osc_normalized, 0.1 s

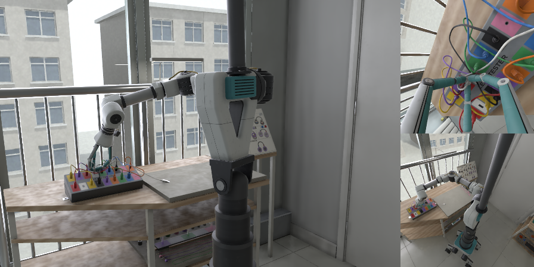R 696 100 110, 50 8 -87, -85 25 -46, 6, tips 0 -9 198, 9 4 199, -8 6 198. Base. Camera -628 870 533, 65 -73 -18, -75 -66 -1

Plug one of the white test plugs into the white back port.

[0.000, 0.000, 0.000, 0.000, 0.000, 0.000, 1.00, 0.000, 0.000, 0.000, 0.000, 0.000, 0.000, 0.000, 0.000, 0.000, 0.000, 0.000, 0.000]
